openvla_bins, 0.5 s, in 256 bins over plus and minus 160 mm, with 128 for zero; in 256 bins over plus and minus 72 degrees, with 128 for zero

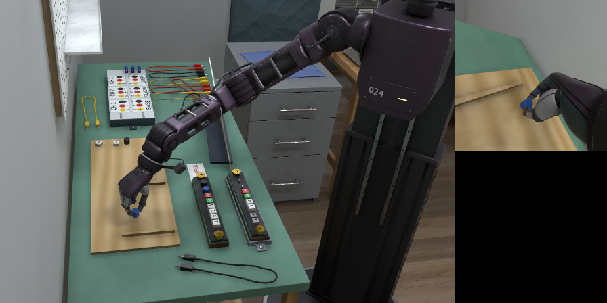R -235 150 1307, -8 84 54, -74 32 -60, 6, tips 12 27 104, 13 53 105, 5 37 59, -8 33 53, -17 33 48. Base. Camera 896, 7 -84 -54

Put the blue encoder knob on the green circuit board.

203 64 131 128 128 128 0 129 129 128 128 128 128 128 128 126 128 128 126 127 128 126 128 128 128
